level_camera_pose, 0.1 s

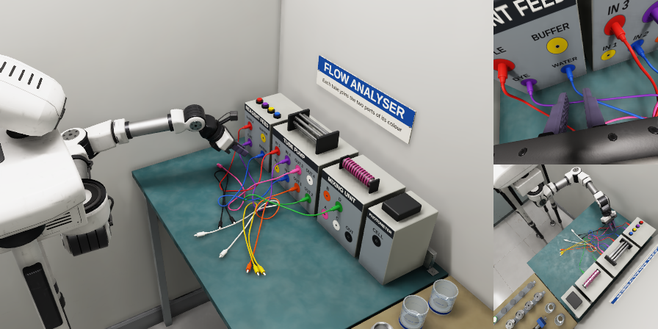R -17 925 1366, 65 71 27, 38 0 -92, 23. Base. Camera 1028, 0 58 81, 100 0 0
R496731592565571527538500408023 B500500500

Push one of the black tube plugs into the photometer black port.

R487727582569572510514500401023
